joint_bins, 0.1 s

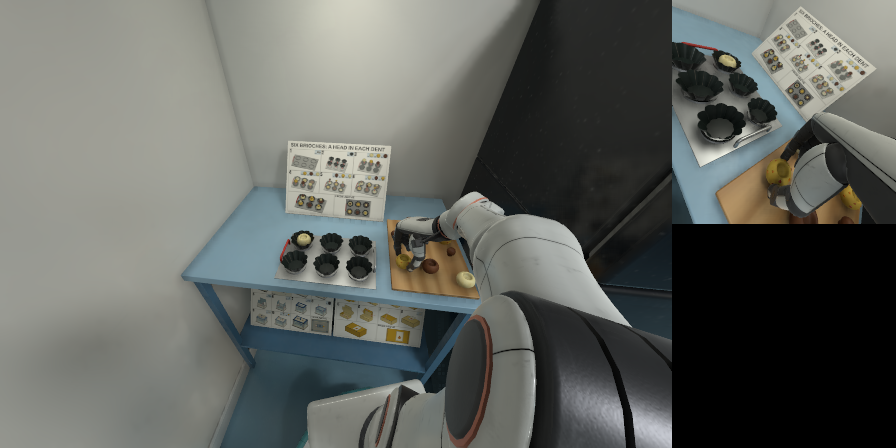R joints 36 -13 129 25 51 -82, 466 -160 903, 0 1 -100, 99 15 0, 26, tips 21 34 177, 21 101 178, 9 61 105, -14 57 94, -30 55 84. Torso joints 363. Base. Head -10 39. Camera 25 141 1441, 76 -14 -63, -17 -98 0

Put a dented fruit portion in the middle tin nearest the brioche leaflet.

128 128 128 128 128 128 24 128 131 127 128 125 128 128 128 127 128 128 126 128 128 128 128 128 128 128 128 128
